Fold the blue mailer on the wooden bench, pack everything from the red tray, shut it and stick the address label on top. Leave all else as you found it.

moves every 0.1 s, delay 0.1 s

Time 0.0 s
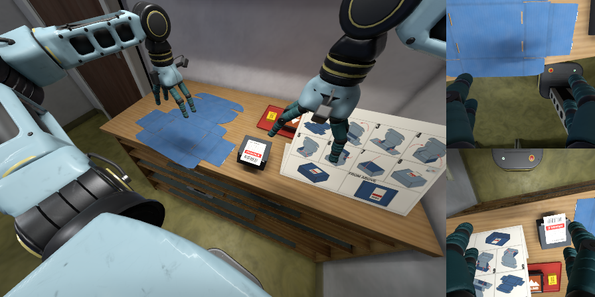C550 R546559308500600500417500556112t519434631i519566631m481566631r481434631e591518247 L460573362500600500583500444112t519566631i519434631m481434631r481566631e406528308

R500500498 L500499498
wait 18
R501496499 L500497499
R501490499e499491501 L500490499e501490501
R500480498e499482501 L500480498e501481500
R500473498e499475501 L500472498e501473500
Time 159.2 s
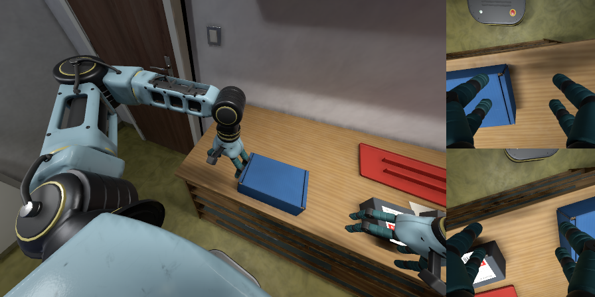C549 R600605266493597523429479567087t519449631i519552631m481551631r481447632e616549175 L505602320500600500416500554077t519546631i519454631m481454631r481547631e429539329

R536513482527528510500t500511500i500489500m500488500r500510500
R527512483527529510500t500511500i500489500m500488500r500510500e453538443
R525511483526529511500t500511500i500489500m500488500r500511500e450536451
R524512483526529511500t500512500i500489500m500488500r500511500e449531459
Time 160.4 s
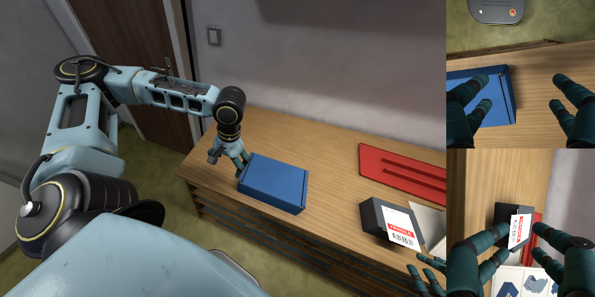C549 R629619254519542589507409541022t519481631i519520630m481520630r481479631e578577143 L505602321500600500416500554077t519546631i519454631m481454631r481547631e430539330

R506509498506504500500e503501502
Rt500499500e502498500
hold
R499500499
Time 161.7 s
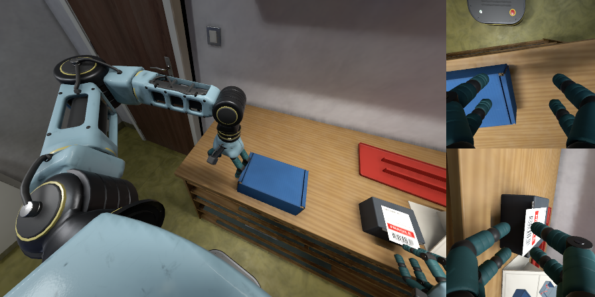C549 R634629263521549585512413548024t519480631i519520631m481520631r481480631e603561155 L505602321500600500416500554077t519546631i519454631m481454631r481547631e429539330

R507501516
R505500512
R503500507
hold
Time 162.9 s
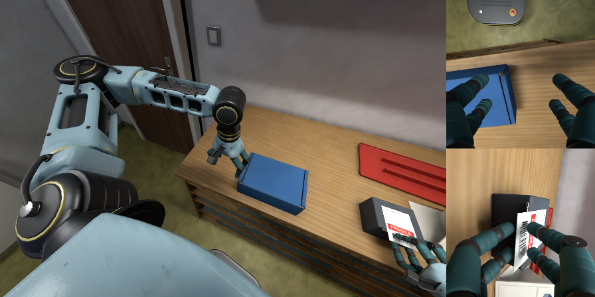C549 R637630269521550584512413548013t519485631i519514631m481515631r481484631e608560161 L505602321500600500416500554077t519546631i519454631m481454631r481547631e429539330

Rt500505500i500494500m500495500r500505500
Rt500505500i500494500m500495500r500505500
Rt500505500i500495500m500495500r500505500
Rt500505500i500499499m500495500r500505500
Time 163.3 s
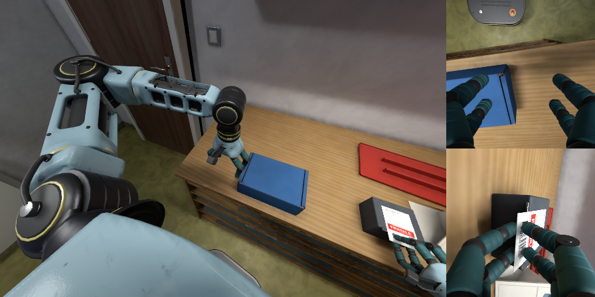C549 R637630269521550584512413548001t519491631i519509632m481510631r481490631e608560161 L505602321500600500416500554077t519546631i519454631m481454631r481547631e430539330

Rt500502499i500496498m500498499r500502499
Rt500506497i500489495m500492496r500507497
Rt500509495i500482492m500486493r500512494
Rt500511494i500480490m500483491r500515492
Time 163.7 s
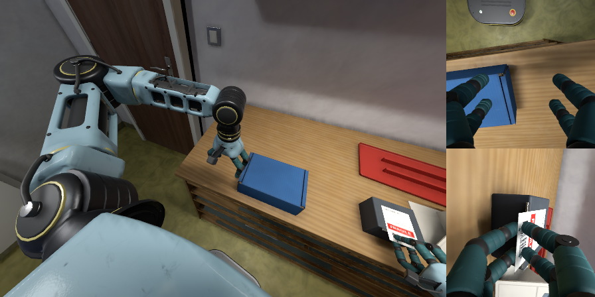C549 R637630269521550584512413548000t519493631i519508632m481508631r481493631e608560161 L505602321500600500416500554077t519546631i519454631m481454631r481547631e430539330

Rm500484492r500514493
Rt500510495i500482491m500485492
hold
hold
R498497497 L510502505494498489500
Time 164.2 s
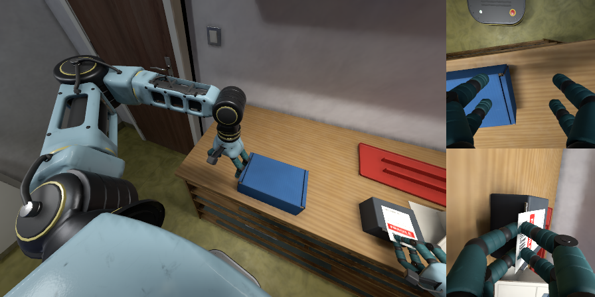C549 R637630269521549584512413548000t519494630i519507631m481507630r481494630e608560161 L505602321500600500416500554077t519546631i519454631m481454631r481547631e430539330

R497492495 L521506511488496479500
R496484491 L529508516484495471500
R494476488 L530508516483494468500
R494470487500500500500 L531508516483494467500
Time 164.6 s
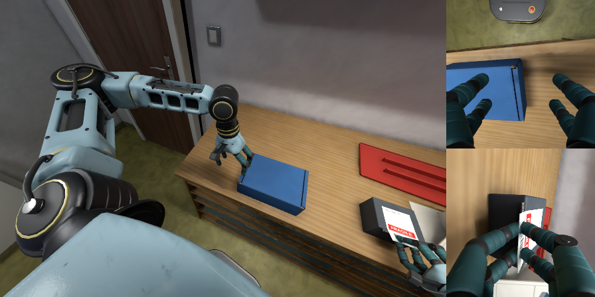C550 R636626267521550584512413548000t519495630i519506631m481506630r481495630e606556157 L513604324523596487417527549077t519546631i519454631m481454631r481547631e423545327

R494467489 L532509517483494467500
R495462491 L533510519483494467500
R495458494500499500500 L531510518484493469500
R491461504500494500500 L520507514490494477500
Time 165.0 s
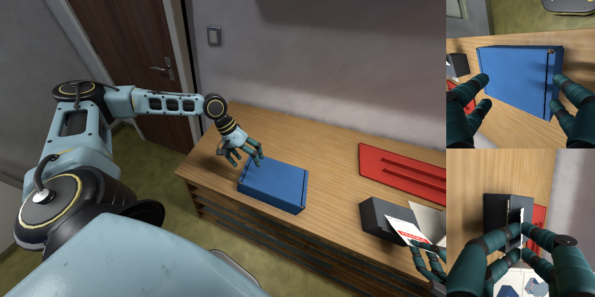C549 R635615263521550584512413548000t519495630i519506631m481506630r481495630e603545154 L526607329558576471432565534077t519546631i519454631m481454631r481547631e421553327

R487469515499489500500 L509503507
R484479526499483500500e512496514 Le499500500
R482486534499480500500e518510519
R482489538499478500500
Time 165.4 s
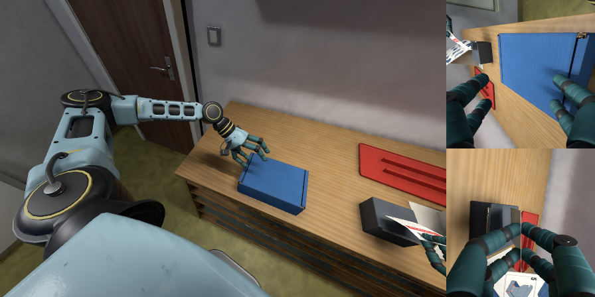C549 R631605267512551585507414551000t519495630i519506631m481506630r481495630e604540157 L530608332570565469441576526077t519546631i519454631m481454631r481547631e421555327

R480491539499478500500
R475492541499480500500
R469493544499484499500
R460496549499490499500
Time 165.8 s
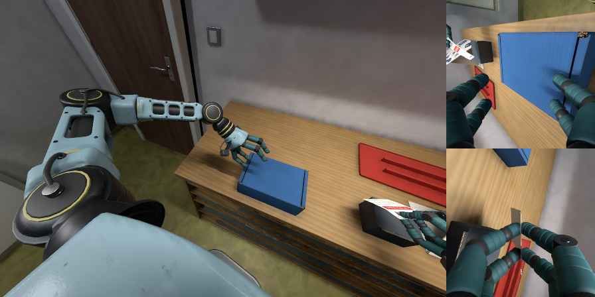C549 R622602283487553584492415552000t519495630i519506631m481506630r481495630e612551167 L530608332570565469441576526077t519546631i519454631m481454631r481547631e420554326

R453498552500496500500
R445500550501502500500
R439502546503506500500
R432504538505511500500
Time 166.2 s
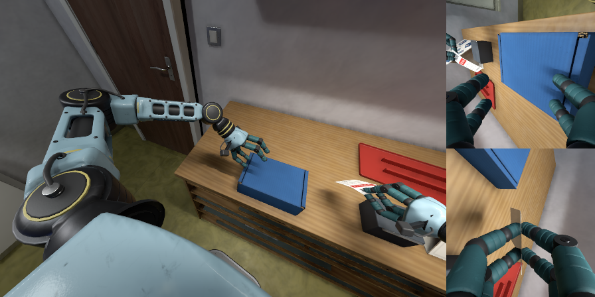C549 R608602298482554583489416553000t519495630i519506631m481506630r481495630e616563177 L530608332570565469441576526077t519546631i519454631m481454631r481547631e420554326

R428506531507515500500
R429506525508517500500t500508497i500482491
R433506520508517500500
R440507515507515500500
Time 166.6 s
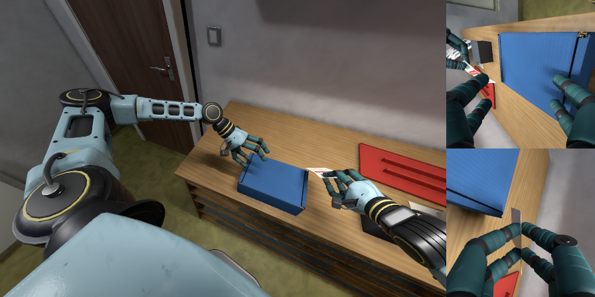C549 R585605311495549587496413549000t519495630i519506631m481506630r481495630e615581191 L530608332570564469441576526077t519546631i519454631m481454631r481547631e420554326

R445510510506513500500
R447512507505512500500
R448513506505511500500
R448512506504511500500
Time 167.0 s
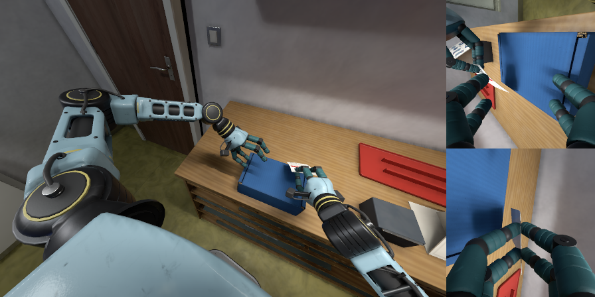C550 R566608316511542590504409542000t518494631i519506631m481506630r481495630e601601204 L530608332570564469441576526077t519546631i519454631m481454631r481547631e421554326

R452511505504510499500
R466507503503507499500
hold
R495501499
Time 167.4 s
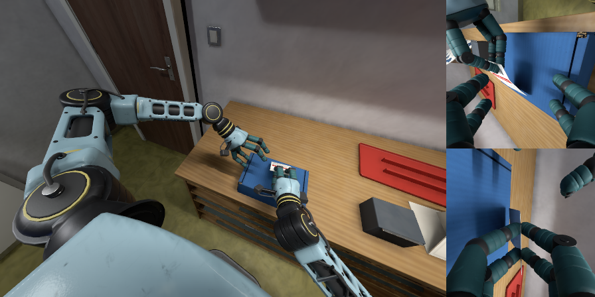C550 R551611318522538590509407537000t518494631i519506631m481506630r481495630e585612212 L530608332570564469441577526077t519546631i519454631m481454631r481547631e421554326

hold
hold
hold
hold
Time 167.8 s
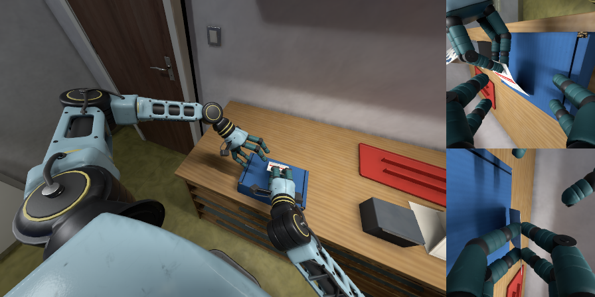C550 R549612319523537590509407536000t518494631i519506631m481506630r481495630e583613212 L530608332570564469441577526077t519546631i519454631m481454631r481547631e421554326

hold
hold
hold
R501505498499500501500t500514492i500474483m500477486r500521487 L517500498
R501511496498500501500t500522486i500464472m500468476r500531477 L533500497
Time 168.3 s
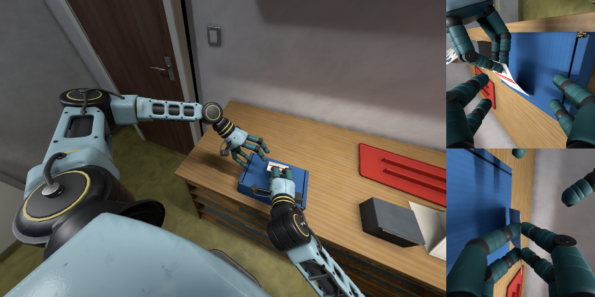C550 R549612319523537590509407536000t518494631i519506631m481506630r481495630e584613212 L530608332570564469441577526077t519546631i519454631m481454631r481547631e422554327

R501516495496500502500i500464471m500467475 L546500496500501500500
R500516495494500502500 L549500495
R499516494492500503500 L549500495500500500500e546498515
R497515494490500503500 L547501495
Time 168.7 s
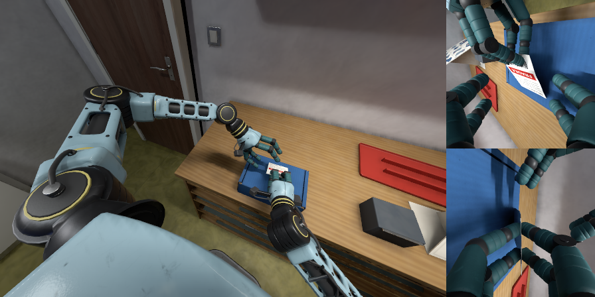C550 R549616318522542588510409540000t518495630i519505631m481505630r481495630e583613211 L543609331570564468441577526077t519546631i519454631m481454631r481547631e432555331

R497515494488500503500 L539507494
R498514496487500503500 L529515492
R499509497 L520520491
R499504498495500501500 L515521492
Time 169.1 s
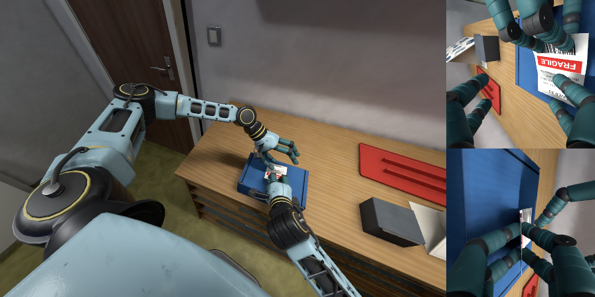C550 R548622316520554582514416552000t518495630i519505631m481505630r481495630e582613212 L557611330569564468441576526077t519546631i519454631m481454631r481547631e446556335

L509520494
Rt500516491i500471480m500474483r500524484 L504518496
R500499500t500506498i500489495m500491496r500509496e503498503 L501513498
R500497501t500499500i500501500m500502500r500499500
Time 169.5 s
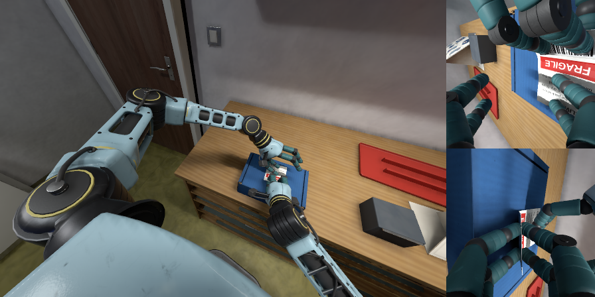C550 R548624316520558579514418556000t518495630i519505631m481505630r481495630e582613213 L561618328570564468441577526074t519544631i519454631m481454631r481546631e450559335

Rt500496500i500503500m500504500r500498500
R501497500t500495500i500504499m500506500r500497499 Lt499506500r500504500
R501497500t500483500i500517499m500517500r500485499 Lt499507499r500505500
Rt500481500i500515500m500514501r500484499 Lt499508499r500506500
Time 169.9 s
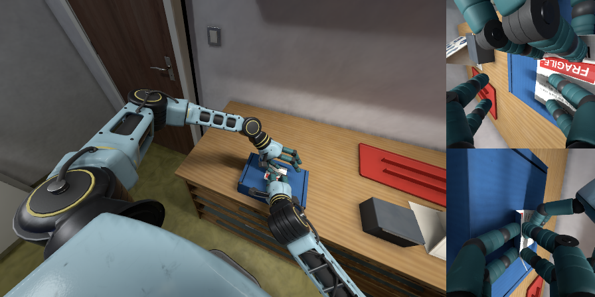C549 R549623316520557579514418556003t518490630i519509631m481509630r481488631e583613214 L561619328569565469441576526072t519541631i519454631m481454631r481542631e451560335

R501497500t500482500m500511501r500484499 Lt499509499r500508500
Rt500488500r500490499 Lt499510499
Rr500493500 Lr500509500
Rt500501500i500492498m500494499r500504500 Lt500511500r500510500
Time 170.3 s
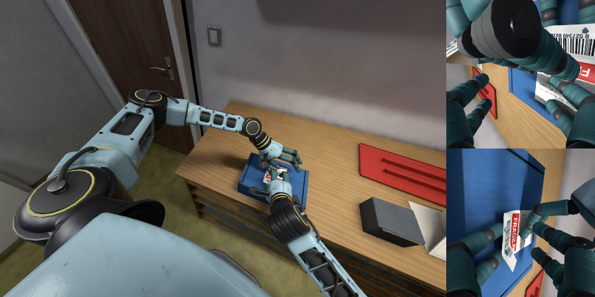C549 R549622317520557580514418555034t518473630i519523631m481522631r481473630e583613215 L562619328570565469441576526073t518543631i519454631m481454631r481542631e451560335

Rt500511498i500481494m500483494r500517496 Lr500510500
Rt500520495i500471487m500472488r500529490 Lt500511499r500511499
Rt500518494i500476488m500476488r500528489 Lt500512499r500511499
Rt500494503i500516505m500515505r500493503
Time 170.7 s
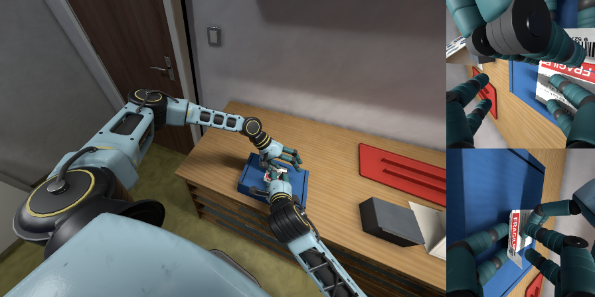C549 R549622317520557580514418555008t518483628i519507626m481508626r481483629e583613215 L562619328569565469441576526074t519543631i519454631m481454631r481543631e451559335

Rt500487505i500524507m500525508r500489503 L500505499t500512499r500512499
R500497498t500481505i500531507m500532508r500482504 Lt500513499
R501497500t500490501i500516502m500516502r500483502 Lr500512499
R502497502t500496500i500506500m500506500r500486501
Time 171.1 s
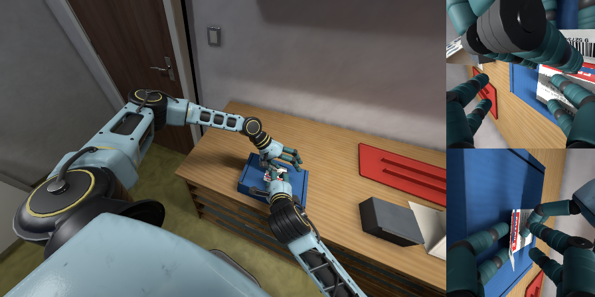C549 R549622317520557580514418555037t518473632i519526631m481526632r481475631e583613215 L562618328570565469441576526075t519545631i519454631m481454631r481544631e452560336

Rr500490500 Lt500513498r500512498
Ri500499500m500499500
Ri500499500r500494500 Lr500513498
R501501500r500495500
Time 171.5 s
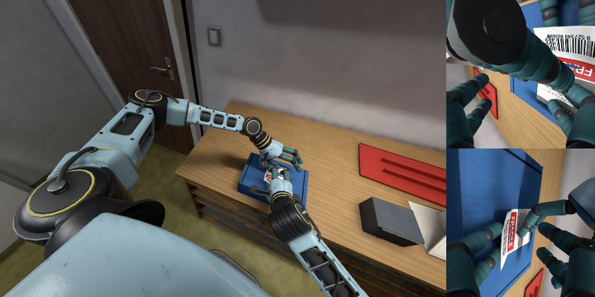C549 R549621317520557580514418555041t518472631i519529631m481529631r481469631e583613216 L562618328570565469441576526075t519545631i519454631m481454631r481545631e452560336

Rr500496500 Lt500513498
Rr500497500
Lt500514498r500513498
Rr500498501
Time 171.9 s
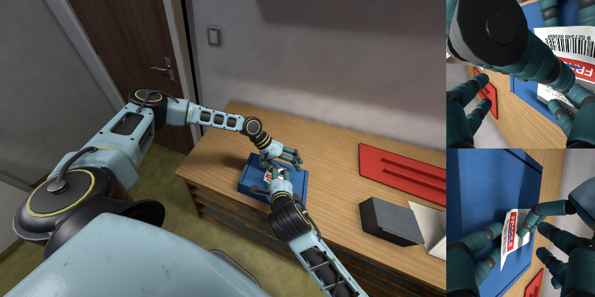C549 R549621317520557580514418555040t518472631i519528631m481528631r481469631e583613216 L562618328570565469441576526075t519545631i519454631m481454631r481545631e452560336

Lr500514498
R500501497r500499501
R497500489
R495499479r500499500
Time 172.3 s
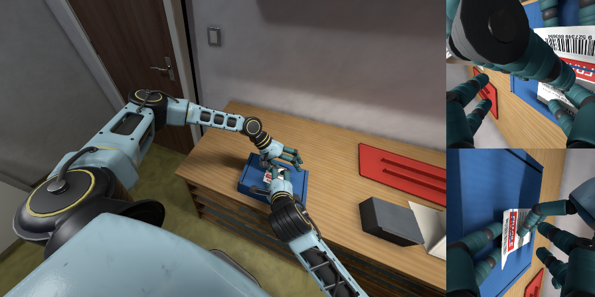C549 R549621317520557579514418555040t518472631i519528631m481528631r481470631e583613216 L562618328570565469441576526076t519545631i519454631m481454631r481545631e452560336

R492496469
R493494470 Lr500512498
R495496481r500501500 Lt500514498r500512498
Rr500503500
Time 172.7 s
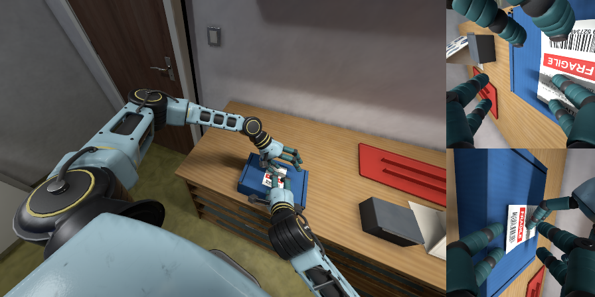C549 R547620308520557580514418555040t518472631i519528631m481528631r481469632e583614209 L562618329570565469441576527076t519546631i519454631m481454631r481546631e451559336

hold
hold
Lr500512499
hold
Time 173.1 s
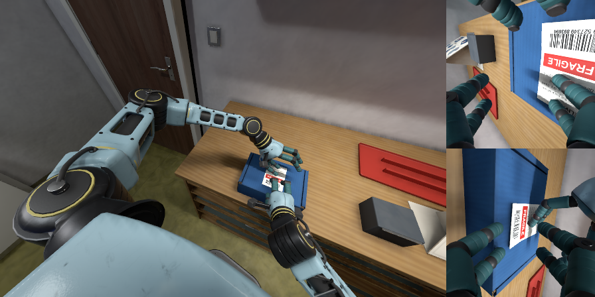C549 R547620307520557580514418555040t518472631i519528631m481528631r481472632e583614209 L562618328570565469441576527076t519546631i519454631m481454631r481546631e452559336

R500500501
hold
hold
hold
R502497504495500501500t500504500i500497500m500496500r500505499 L490499503
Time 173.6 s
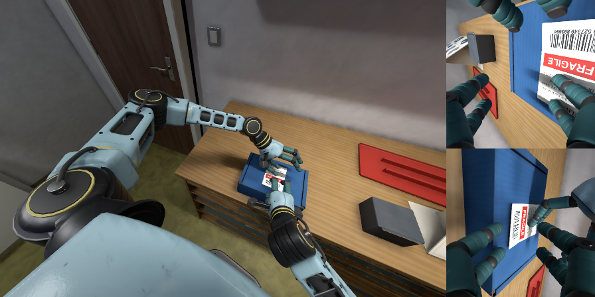C549 R547620307520557580514418555040t518472631i519528631m481528631r481472632e583614209 L562618328570565469441576527076t519546631i519454631m481454631r481546631e451559336

R504495508491500503500t500505500i500495500m500495500r500506499 L478492508500500502500e480490499
R505492511487500504500t500506500m500495500r500506500 L459490516502500505500e467486497
R503491510487500503500t500506500i500495500m500495500r500505500 L444491522503501507500t500505499i500502500m500502500r500504499e459486494
R501493506491500502500i500495500m500495500r500504500 L435493524504501509500t500486502i500513500m500514500r500484501e453487490
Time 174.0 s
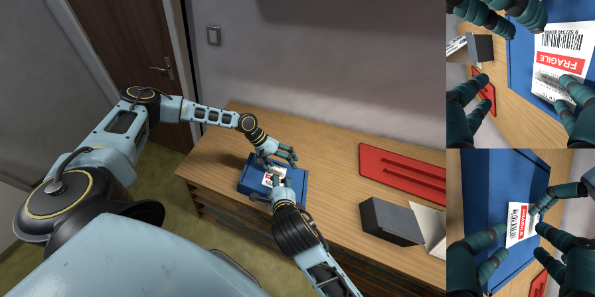C550 R548618309518566573517425564031t518477631i519524631m481524631r481477631e581613216 L553616331567568470438574527088t519558630i519454631m481454631r481555630e441555334

Rt500502499i500497499m500497499r500503499 L434496524504501509500t500472501i500528497m500529497r500466499e456490488
Rt500508498i500489497m500489497r500512497 L444510521503500508500t500465498i500540491m500540491r500453493
R503500502t500503499i500497499m500496499r500503499 L456526516502500506500t500502500i500489500m500489500r500504500
R510501518500500500500t500505499i500493498m500492498r500507498 L470540511501500504500m500476502
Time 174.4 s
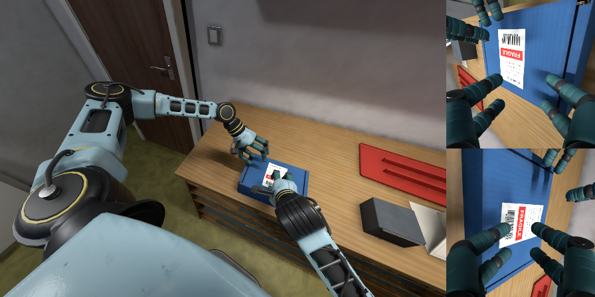C549 R548617310517570569518429568017t518484630i519517630m481517630r481485630e581613219 L532617340561575473432567530029t519528630i519483628m481483628r481521629e429554330

R519503536t500496501i500503501m500504501r500495501e504491520 L481545507
R524504548i500503502e504487527 L490541503
R527505552i500504502m500505502r500495502 L496533501
R526505551 L499520499
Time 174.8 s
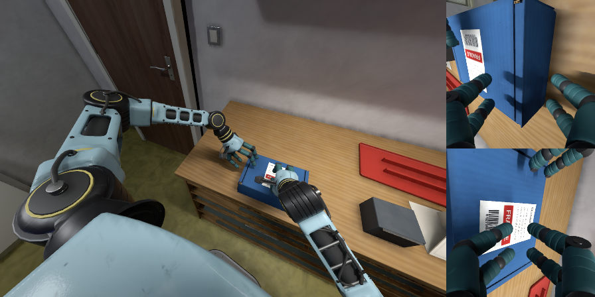C550 R554618323517571568518430569020t518482631i519517630m481518630r481482630e582609226 L525631343559576473430565531074t519545631i519455631m481456631r481544632e429559330

R525506547
R518512535 L500502498
R511517519
R500515497 L500501498
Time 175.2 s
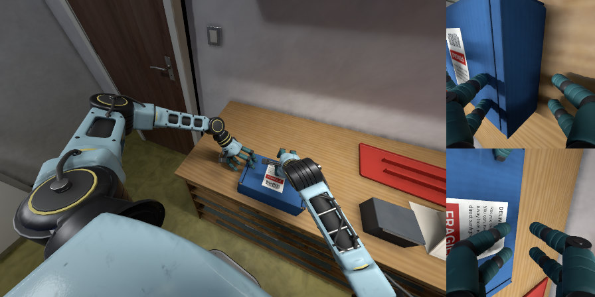C550 R561621337517571568518430569022t518481631i519519631m481519631r481481631e581606233 L525635343559576473431565531076t519546631i519453631m481453631r481545632e429560330

R492508480
R486503469
R484502466 Li500502501m500502501
R484502465t500497501r500496501
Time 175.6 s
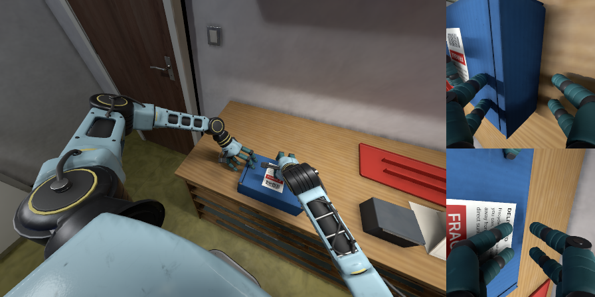C550 R560624334517570569518429568019t518483630i519519631m481519631r481484631e581608229 L525635343559576473431565531077t519546631i519453631m481453631r481545632e429560330

R484502465 Lm500503501
R484502465r500495501e502507480 Li500503500m500503500
R485501467t500496502r500495501
R489494481r500494501 Lm500504500
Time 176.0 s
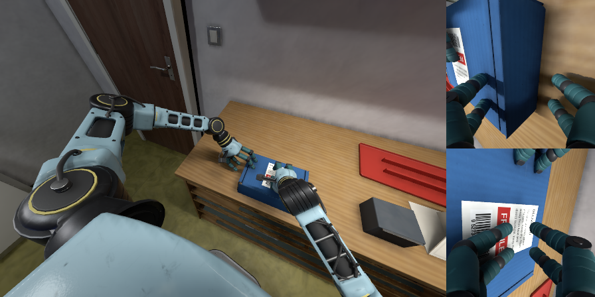C550 R553624321517570569518429568020t518483630i519519631m481519631r481483631e581612220 L525635343560576473431565531077t519546631i519453631m481453631r481545632e429560330

R495488500t500495501 Li500503500
R504488526
R512493546t500501499r500501500
R517498555
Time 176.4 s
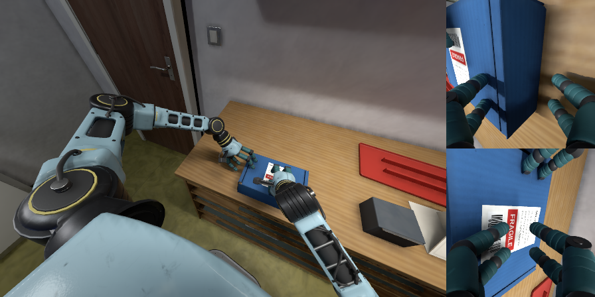C549 R552621323517571569518429568024t518478632i519519631m481519631r481478631e580610227 L525635343559576473431565531076t519546631i519453631m481453631r481545632e429560330

R517501554r500503500 Li500503501
R514506539t500501500
R508512521t500501500r500501500 Lm500504501
R500511498
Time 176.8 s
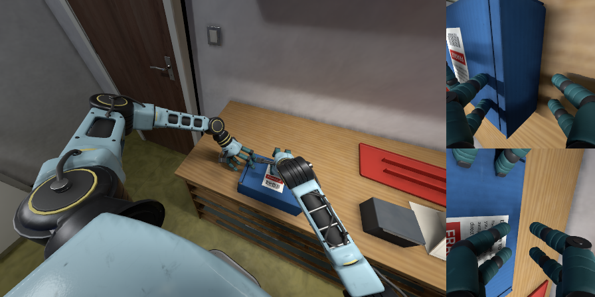C550 R558622340517571568518430569022t518480631i519519631m481519631r481481631e577606236 L525635343560576473431565531077t519546631i519453631m481453631r481545632e429560329

R492506480 Li500504500
R486503469e504509481 Lm500505500
R484502465t500497501r500497501 Li500504500
R484502465r500496501 Li500504500
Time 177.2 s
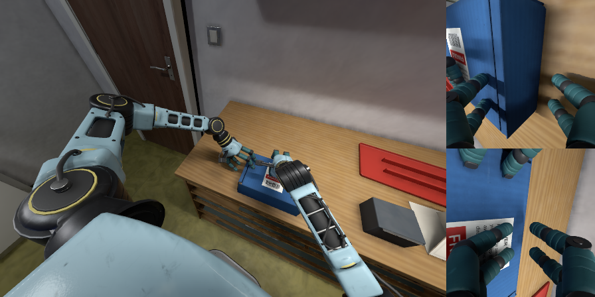C550 R555624335517570569518429568019t518483630i519519631m481519631r481484630e578609230 L525635343560576473431565531076t519546631i519454631m481454631r481545632e429560330

R484502465t500496501r500496501
R484502465r500495501
R484502467t500495501r500494501
R489502476
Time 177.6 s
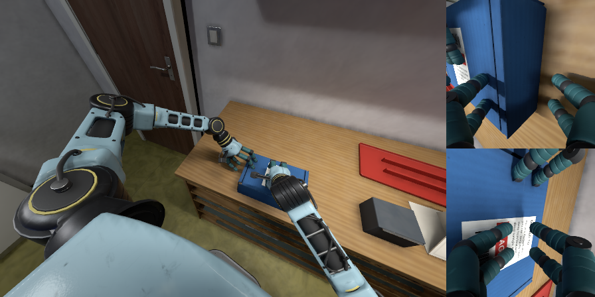C549 R549624323517570569518429568019t518483631i519519631m481519631r481483631e578612223 L525635343560576473431565531076t519546631i519454631m481454631r481545632e429560330

Rt500495501r500494501
Rr500494501
Rr500493502
Rt500494502
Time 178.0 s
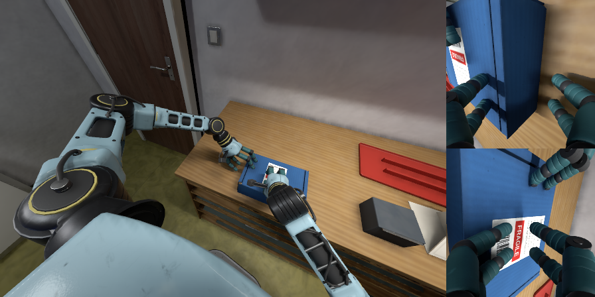C549 R547624319517570569518429568020t518482631i519519631m481519631r481483630e578613222 L525635343560576473431565531076t519546631i519454631m481454631r481545632e429560330

R499501497 L500499498
R498493494r500492502 L498491499
R500483492t500488501i500506500m500505500r500486501 L495481499
R515476492t500478499i500514500m500514500r500477500 L489469493
R532473494t500488499r500487499 L484462485i500498500m500498500
